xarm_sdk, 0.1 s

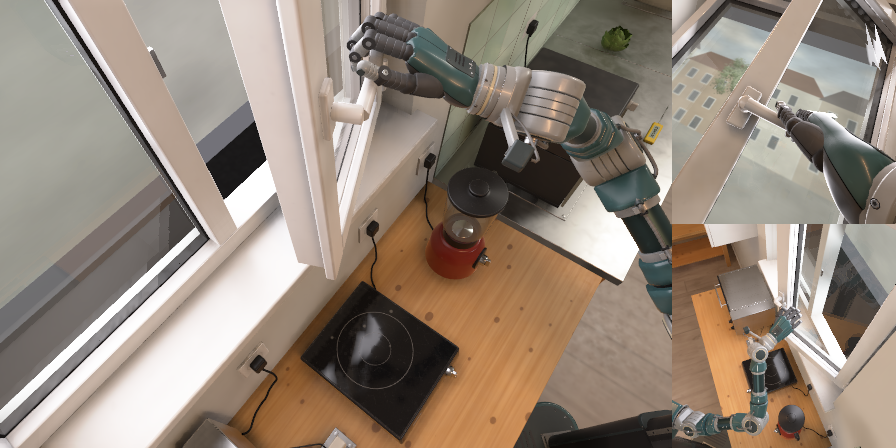R 614 -437 869, 85 -26 -46, 39 -27 88, 0, tips 64 96 80, 23 80 105, 5 84 111, -13 78 106, -32 69 91. Camera 675 -19 1248, -1 -51 -86, -99 12 -5
arm.set_servo_cartesian([614.4, -436.5, 869.1, 117.6, -7.4, 69.2])
arm.set_gripper_position(0)
arm.move_thumb(64.4, 95.7, 79.6)
arm.move_index(22.9, 80.3, 105.0)
arm.move_middle(4.5, 83.9, 110.7)
arm.move_ring(-13.4, 78.4, 105.7)
arm.move_little(-31.6, 68.7, 90.8)

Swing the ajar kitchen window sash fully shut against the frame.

arm.set_servo_cartesian([615.5, -436.0, 860.0, 117.8, -7.3, 69.3])
arm.move_thumb(64.5, 95.6, 79.7)
arm.move_index(22.8, 80.2, 105.0)
arm.move_middle(4.5, 83.8, 110.7)
